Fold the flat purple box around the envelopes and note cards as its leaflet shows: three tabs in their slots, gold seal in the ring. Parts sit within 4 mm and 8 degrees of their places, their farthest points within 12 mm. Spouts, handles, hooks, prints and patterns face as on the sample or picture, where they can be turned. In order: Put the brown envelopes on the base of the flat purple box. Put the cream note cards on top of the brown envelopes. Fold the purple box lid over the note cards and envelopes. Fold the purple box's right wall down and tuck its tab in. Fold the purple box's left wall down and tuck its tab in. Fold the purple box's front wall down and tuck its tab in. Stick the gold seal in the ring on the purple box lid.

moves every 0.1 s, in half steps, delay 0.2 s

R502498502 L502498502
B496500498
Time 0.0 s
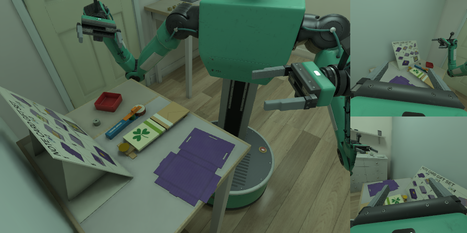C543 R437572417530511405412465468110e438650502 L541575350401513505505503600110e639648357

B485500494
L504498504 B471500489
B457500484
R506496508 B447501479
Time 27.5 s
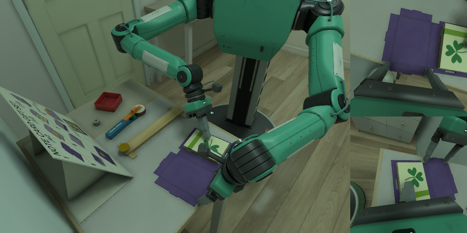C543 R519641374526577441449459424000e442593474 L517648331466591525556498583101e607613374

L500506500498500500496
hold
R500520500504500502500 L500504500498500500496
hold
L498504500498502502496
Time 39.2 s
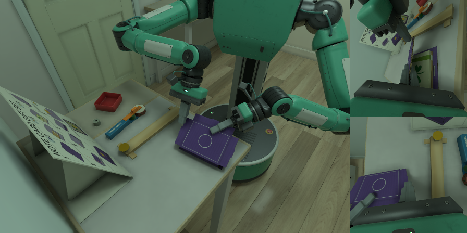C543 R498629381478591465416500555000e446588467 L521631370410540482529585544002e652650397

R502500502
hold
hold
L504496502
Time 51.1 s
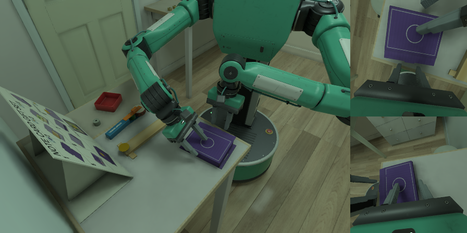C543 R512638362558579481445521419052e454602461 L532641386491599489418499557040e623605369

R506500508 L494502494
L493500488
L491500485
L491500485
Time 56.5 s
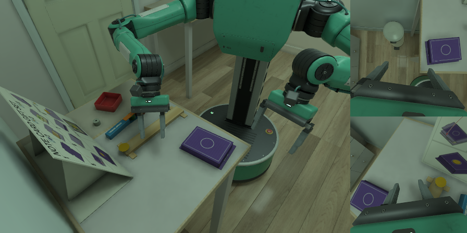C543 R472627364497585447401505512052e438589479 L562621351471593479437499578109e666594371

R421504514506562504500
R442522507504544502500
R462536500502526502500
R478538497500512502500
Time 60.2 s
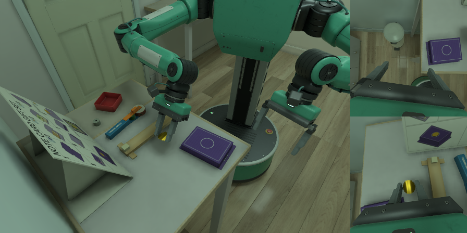C543 R482630366468586460422500563036e448589465 L562621351471593478438499578109e667594371

R610494504500492498500
R602496504500494500500
R576510504500496500500
R550522503
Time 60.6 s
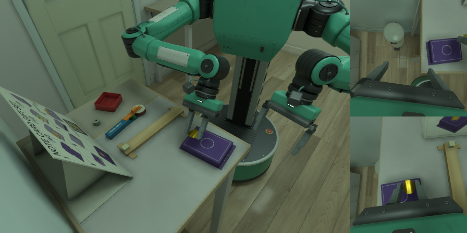C543 R506629366471586459419500558036e457589455 L562621351471593478438499578109e667594371

R520530503
R506526502
R500516502
hold
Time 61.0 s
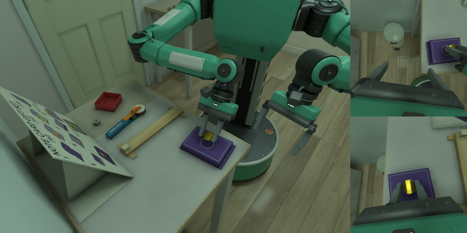C543 R518634367471586459418500557036e463592450 L562621351471593478438499578109e666594371

hold
hold
R498498504
hold
hold
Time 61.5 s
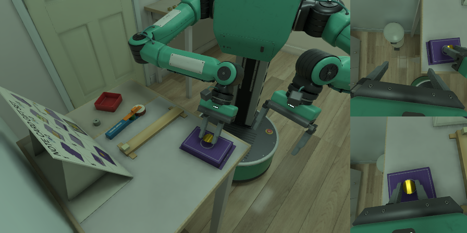C543 R518636367471586458418500557036e463593450 L562621351471593478438499578109e667594371

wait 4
R498498502
hold
hold
hold
R498506502
R498514502
R498516502
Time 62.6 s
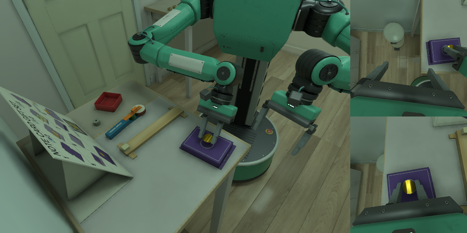C543 R517636367471586458418500557036e463593450 L562621351471593478438499578109e666594371

R498512502
hold
R500500502498500500505
hold
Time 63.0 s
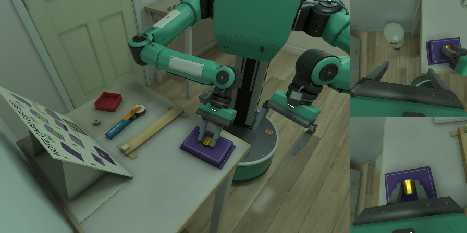C543 R517639366471586459418500557036e463595451 L562621351471593478438499578109e666594371

hold
hold
R500492502e502490496
R500486502502500500500
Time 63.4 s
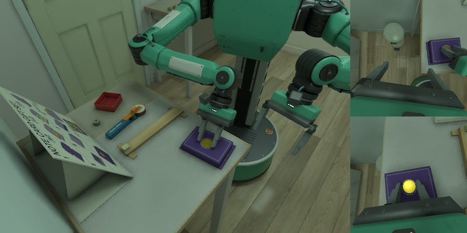C543 R517639366471586458418500557041e463595451 L562621351471593478438499578109e666594371

hold
hold
hold
R500498502500500500467
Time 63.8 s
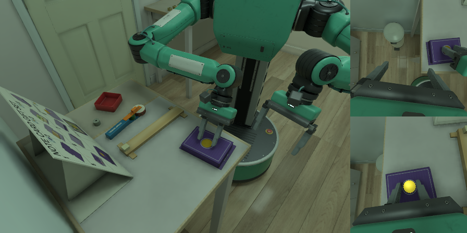C543 R517638366471586459418500557041e463593450 L562621351471593478438499578109e667594371

hold
hold
hold
R500502502
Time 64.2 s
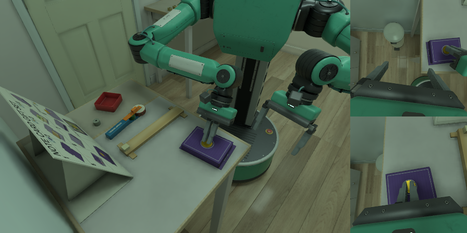C543 R517638366471586459418500557007e463593450 L562621351471593478438499578109e667594371

R500510502
R500516504
R500516504
R500514504
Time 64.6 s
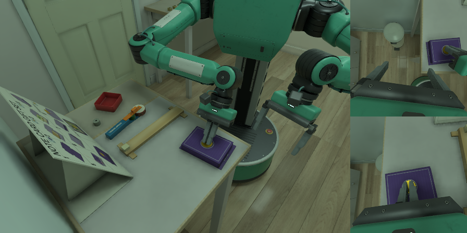C543 R517639366471586459418500557005e463593450 L562621351471593478438499578109e667594371

R500516504500500500500
hold
hold
hold
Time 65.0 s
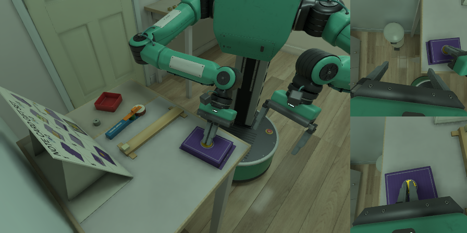C543 R517639366471586457418500557005e463594450 L562620351471593478438499578109e666594371

R500498502
R498478504
R491448514502496498500
R482428529502490498540 L500496504498500500500
R463432550504484498540 L500496506
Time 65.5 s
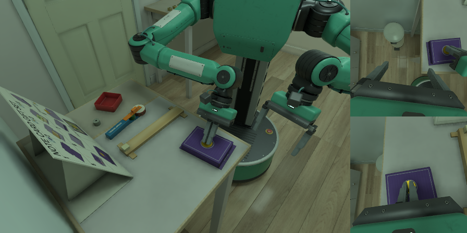C543 R517637366471586458418500557005e463593450 L562621350471593479438499578109e666594371

R448448567506478496540
R440454579508474494540
R440456581508472494540
R446460573508476496540
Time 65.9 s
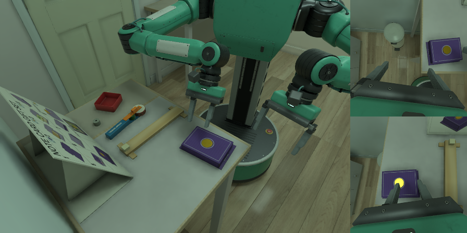C543 R511625375477588458412500548048e453587459 L562621351471593478438499578109e666594371

R457466562506480498522
R470476544506484498500
R480484529504490498500
R491492514
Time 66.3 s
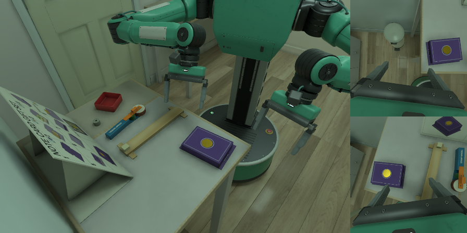C543 R498616391487590459405500530110e440584475 L562621351471593478438499578109e667594371

hold
hold
hold
hold
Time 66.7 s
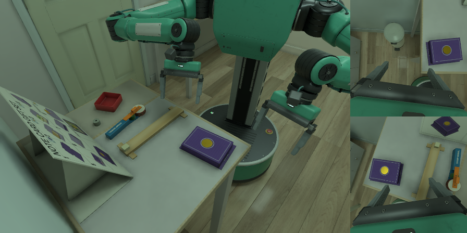C543 R497615394489591460404500527110e438583479 L562621351471593478438499578109e667594371

hold
hold
hold
hold
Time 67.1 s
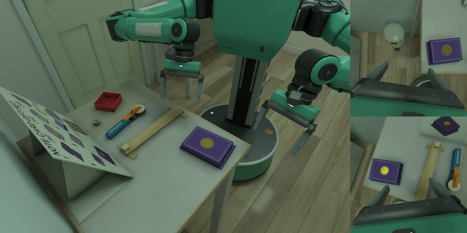C543 R497615394489591460404500527110e438583479 L562621351471593478438499578109e667594371

hold
hold
hold
hold
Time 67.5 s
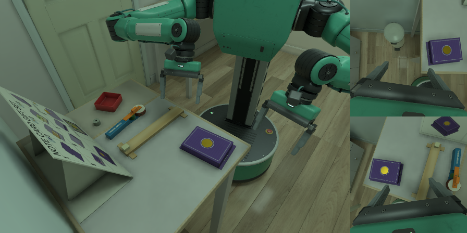C543 R497615394489591460404500527110e438583479 L562621351471593478438499578109e667594371

done
